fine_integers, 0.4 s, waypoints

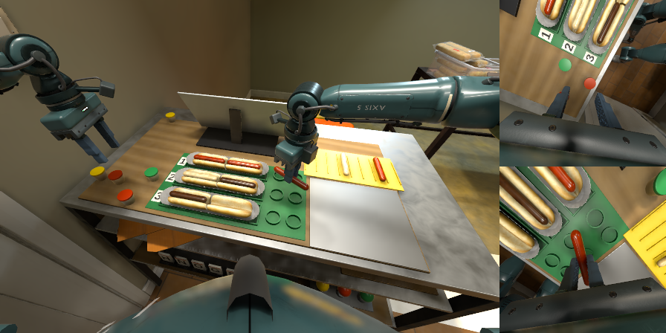R 470 -112 97, 0 -1 -100, 72 -69 0, 17. L 479 348 176, 0 -13 -99, -100 0 0, 48. Base. Head 0 44. Camera 112 0 477, 72 0 -70, 0 -100 0
46952,-11154,9683,28830,12301,-115,1660,47868,34765,17646,21578,-21480,1430,4777,0,0,0,1,7693

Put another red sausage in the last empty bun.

43338,196,9685,26107,17431,-129,1468,51771,41024,9845,19193,-23192,1699,4777,-16,-51,0,-19,7692
